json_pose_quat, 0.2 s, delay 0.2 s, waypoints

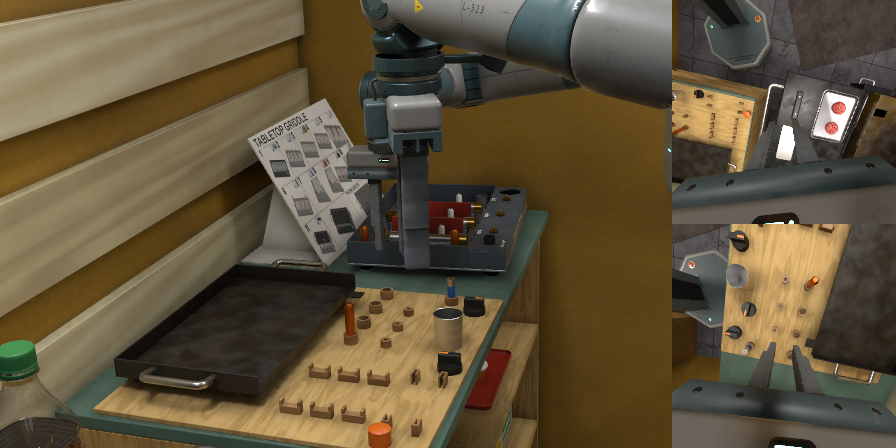R 524 -275 997, -1 0 -100, 95 -31 -1, 30. L 542 329 1199, 0 1 -100, 0 100 1, 28. Base. Camera 628 1234 1528, -1 -95 -31, -100 3 -6
{"right": {"position": [0.524, -0.275, 0.997], "rotation": [0.002, -0.808, -0.589, 0.003], "gripper": 0.030}, "left": {"position": [0.542, 0.329, 1.199], "rotation": [0.000, 0.000, 1.000, 0.003], "gripper": 0.028}, "base": [0.000, 0.000, 0.000]}

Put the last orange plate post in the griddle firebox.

{"right": {"position": [0.594, -0.173, 0.988], "rotation": [0.002, -0.811, -0.585, 0.000]}, "left": {"rotation": [-0.001, 0.000, 1.000, -0.001]}}
